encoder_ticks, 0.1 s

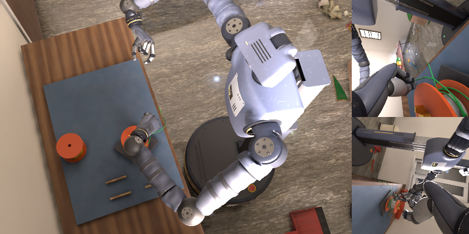R joints 64 77 -75 93 -28 83 15, 437 -287 1010, 39 75 -53, -86 51 8, 37, tips 15 21 124, 24 72 126, 6 73 126, -10 40 66, -22 39 60. L joints 62 28 -77 92 -68 63 60, 453 -44 905, 25 -57 -78, 91 41 0, 0, tips 17 -47 124, 25 -52 126, 7 -47 125, -10 -43 56, -22 -41 51. Torso joints 714. Base. Camera 429 506 2355, -7 -36 -93, -99 15 1
2775,2924,1189,3103,1734,2995,2223,37,15,21,124,24,72,126,6,73,126,-10,40,66,-22,39,60,2754,2365,1170,3091,1271,2768,2730,0,17,-47,124,25,-52,126,7,-47,125,-10,-43,56,-22,-41,51,714,0,0,2048

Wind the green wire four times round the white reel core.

2775,2924,1189,3103,1734,2995,2223,36,15,21,124,24,73,125,6,73,125,-10,40,66,-21,40,59,2706,2418,1201,3120,1315,2797,2594,0,17,-67,115,21,-39,121,5,-37,120,-11,-43,56,-21,-41,52,714,0,0,2048
